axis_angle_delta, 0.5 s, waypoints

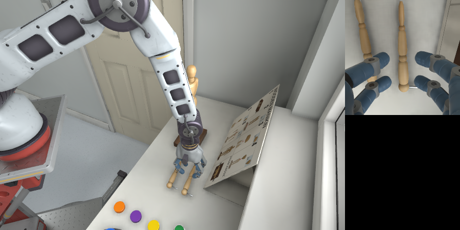R 686 -93 67, 0 0 -100, 80 -60 0, 32, tips 18 -24 147, 18 24 147, -18 24 146, -18 -24 147. Base. Camera 557 -535 774, 13 73 -67, 97 -23 -7

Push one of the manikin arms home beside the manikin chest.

position: 0.2 0.0 -4.9; rotation: 0.07 0.54 0.84 0.4; thumb: 0.0 0.1 -0.1; index: 0.0 0.0 0.0; middle: 0.0 0.0 0.0; ring: 0.0 0.0 -0.1
base: 0.0 0.0 0.0
